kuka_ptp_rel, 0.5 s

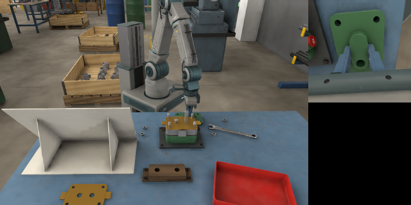R joints 8 11 -14 136 5 33 112, 372 -121 33, 0 0 -100, -66 75 0, 30. Torso joints 433. Base. Camera 837 -902 635, -57 64 -51, 75 66 -1

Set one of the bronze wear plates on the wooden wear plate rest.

PTP_REL {A1 -0.48, A2 0.29, A3 -0.15, A4 0.20, A5 -0.66, A6 -0.68, A7 0.88}
GRIP(49.9)
